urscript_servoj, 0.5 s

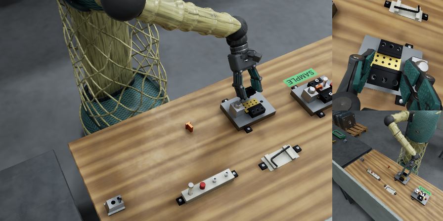R joints 102 9 55 102 -123 -67 -62, 774 102 87, 59 -10 -80, -18 -98 -1, 56. Torso joints 764. Base. Camera 1290 -683 1123, -48 38 -79, 62 79 0
servoj([1.7838, 0.1504, 0.9603, 1.7739, -2.1543, -1.1665, -1.0882])
rq_move(128)
set_torso([0.764])
set_base([0.000, 0.000, 0.0000])

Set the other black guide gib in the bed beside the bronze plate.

servoj([1.7579, 0.1407, 0.9388, 1.7523, -2.1818, -1.1442, -1.0801])
rq_move(151)
set_base([0.000, 0.000, -0.0001])
